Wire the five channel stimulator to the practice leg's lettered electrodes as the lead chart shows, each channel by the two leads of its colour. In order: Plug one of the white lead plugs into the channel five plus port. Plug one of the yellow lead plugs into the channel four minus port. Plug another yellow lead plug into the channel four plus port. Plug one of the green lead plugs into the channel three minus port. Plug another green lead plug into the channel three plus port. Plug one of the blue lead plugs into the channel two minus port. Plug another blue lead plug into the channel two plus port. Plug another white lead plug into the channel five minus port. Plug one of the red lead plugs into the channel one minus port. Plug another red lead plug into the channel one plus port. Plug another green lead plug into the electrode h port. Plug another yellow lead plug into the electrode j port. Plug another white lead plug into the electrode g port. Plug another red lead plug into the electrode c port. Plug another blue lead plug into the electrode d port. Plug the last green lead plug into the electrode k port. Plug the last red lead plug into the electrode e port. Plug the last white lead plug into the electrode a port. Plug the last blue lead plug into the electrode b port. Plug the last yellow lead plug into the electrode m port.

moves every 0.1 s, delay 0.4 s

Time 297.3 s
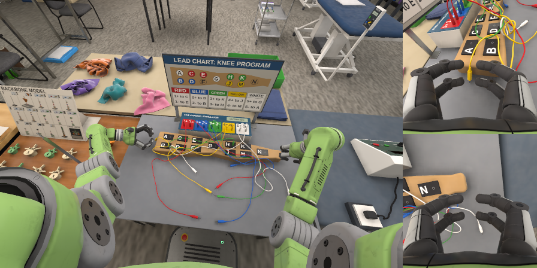C555 R604669335507597525596500471019t518482631i518518631m482518630r482482631e562627254 L437683370587545521510526404019t518517631i518482631m482482631r482518631e421623298

hold
hold
L502499499t500498500i500503500m500503500r500498501
L502500500t500496500i500505500m500505500r500496501
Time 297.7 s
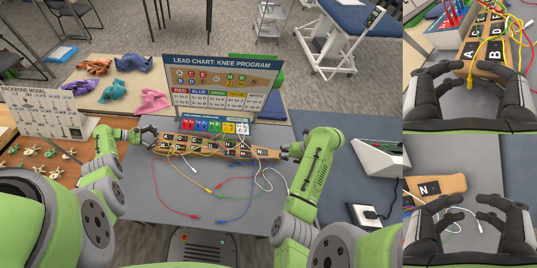C555 R604670335507597525596500471019t518482631i518518631m482518630r482482631e562627254 L442685372587545521510526404019t518517631i518482631m482482631r482517630e423624298

L503501500t500496500i500505500m500505500r500496501
Lt500496500i500505500m500505500r500496501
L503500499t500497500i500505500m500505500r500496501
L503500500t500497500i500505500m500505500r500495500
Lt500496500i500505500m500500499r500500501
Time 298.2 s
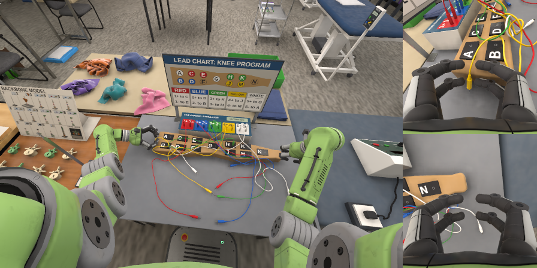C555 R604669335507597525596500471019t518482631i518518631m482518630r482482631e562627254 L442686372587545521510526404015t518515631i518485631m482484631r482516630e424624298

Lt500496500i500505500m500499500r500501500
L503500499t500496500i500505500
Lt500496500i500506500
Lt500495499i500506499
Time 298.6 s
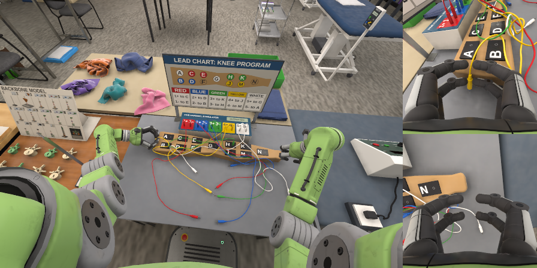C555 R604669335507597525596500471019t518482631i518518631m482518630r482482631e562627254 L443686372587545521510526404005t518511631i518491631m482489631r482512631e424624299

Lt500498498i500503498m500502499r500499500
Lt500491493i500514490m500513493r500488494
Lt500484486i500524480m500523484r500478486
Lt500479482i500529473m500527478r500473479
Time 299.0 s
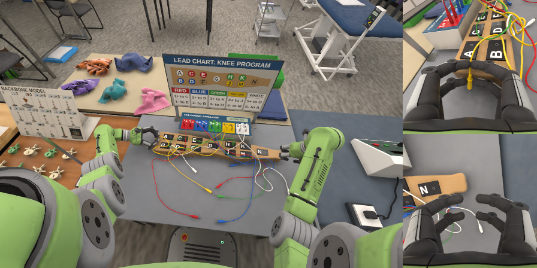C555 R604669335507597525596500471019t518482631i518518631m482518630r482482631e562627254 L443686372587545521510526404000t518508632i518494632m482488631r482513630e424624299

Lt500480483i500529474m500526479r500473480
Lm500526480
Lr500474481
hold
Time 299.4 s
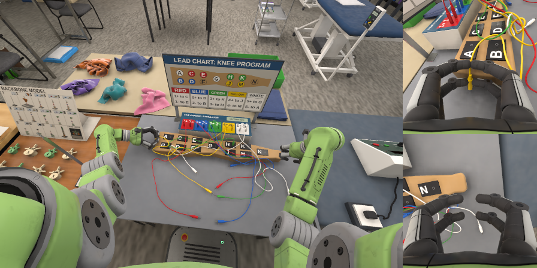C555 R604669335507597525596500471019t518482631i518518631m482518630r482482631e562627254 L443686372587545521510526404000t518507632i518495632m482491630r482511629e424624299

hold
L500498499
L497495499
L496488499
L497480499t500483487i500525480m500522485r500478485
Re500499501 L502473498t500486490i500520486m500517490r500482490e507509489
L508468498t500489492i500517488m500514492r500486492e511509488
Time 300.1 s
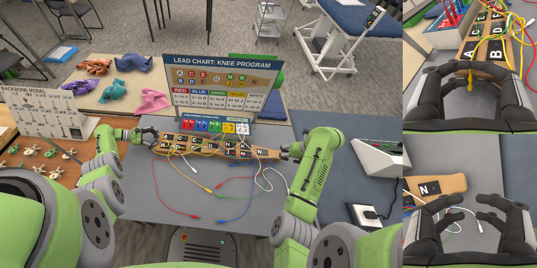C555 R604669335507597525596500471019t518482631i518518631m482518630r482482631e562627254 L442686372587545521510526404000t518507631i518495631m482491629r482511629e424624299

L517468496t500486490i500520485m500517489r500483490e514510486
L526470494500499499500t500484488i500522482m500519486r500480487e518513483
L540476490500496496500t500483486i500525479m500522484r500478484
L552480487501492493500t500481484i500527476m500524481r500475482
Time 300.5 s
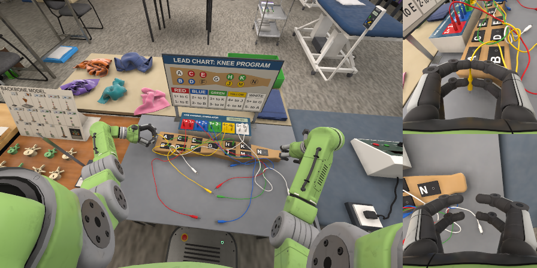C555 R604669334507597525596500471019t518482631i518518631m482518630r482482631e562627254 L441679372586545522511526404000t518507632i518495632m482491630r482511630e425625296

L561485485501488490500t500479483i500529474m500526479r500473480
L564488484501485488500
L566491483502484487500
L570489485502483486500
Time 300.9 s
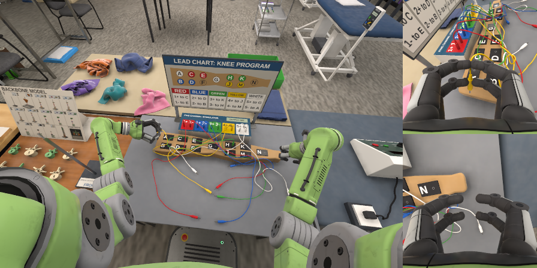C555 R604670334507597525596500471019t518482631i518518631m482518630r482482631e562627254 L452668370586545524514526404000t518507632i518495632m482491630r482511630e433633287

L572495484501482486500m500527479
L568497484502481486500
L564501483502481487500
L561503483502481487500
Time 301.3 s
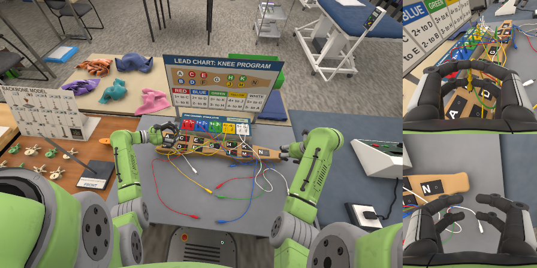C555 R605670335508597525596500471019t518482631i518518631m482518630r482482631e562627254 L477662365585532542535524410000t518507632i518496632m482491630r482511630e449642265

L556504485502483488500
L551506486501485489500
L544508488501488491500
L530509491500492495500
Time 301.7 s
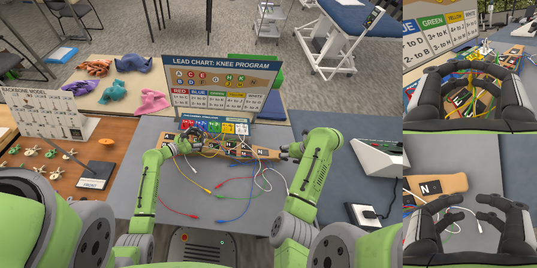C555 R604671335507597525596500471019t518482631i518518631m482518630r482482631e561627255 L505660359576516563561516422000t518507632i518496632m482491630r482511630e452644243

L518505495499495498500t500481485i500527477m500524482r500476483
L513504496500497498500t500485488i500522482m500520487r500481487
L512503496501498498500t500488492i500517488m500514492r500486492
L511503496501498498500t500489492i500516488r500487492
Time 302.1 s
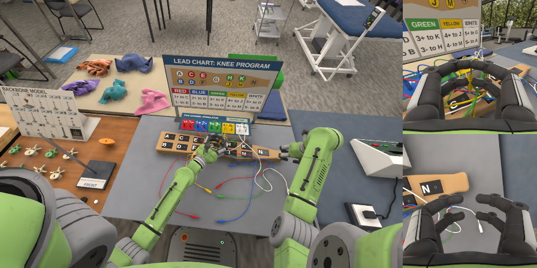C555 R604670335507597525596500471019t518482631i518518631m482518630r482482631e562627255 L527662354562504579578506438000t518507632i518495632m482491630r482511630e448647241

L511503496501498498500r500487492
L512503497501497498500
L512505497500497498500
L513512496500498498500
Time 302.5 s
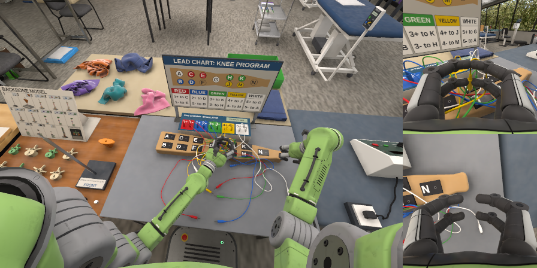C555 R604671335507597525596500471019t518482631i518518631m482518630r482482631e561627254 L534663353557503582582503443000t518507632i518495632m482491630r482511630e449649243

L512515496
L508509497
hold
hold
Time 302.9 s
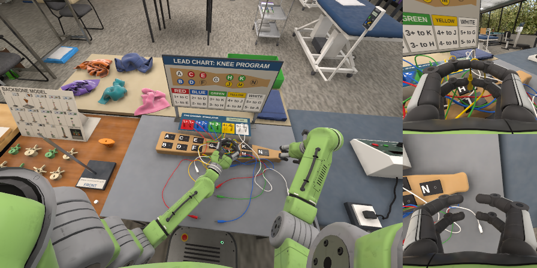C555 R604671335507597525596500471019t518482631i518518631m482518630r482482631e561627255 L539665352554501584584501446000t518507632i518495632m482491630r482511630e451649246

hold
L499499499500499500500
hold
L501501498
